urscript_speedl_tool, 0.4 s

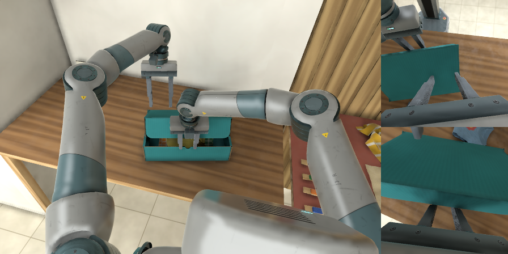R 16 739 646, -1 98 21, 100 0 4, 44. L -95 642 777, 1 97 -24, -100 0 -3, 65. Base. Camera 840, 2 70 71, 100 -3 0

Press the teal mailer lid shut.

speedl(in_tool([0.000, 0.000, -0.002, 0.00, 0.00, 0.00]), a=5) # right
rq_move(168) # right
speedl(in_tool([0.058, -0.003, 0.017, 0.00, 0.21, 0.00]), a=5) # left
rq_move(134) # left
set_base([0.000, 0.000, 0.000])
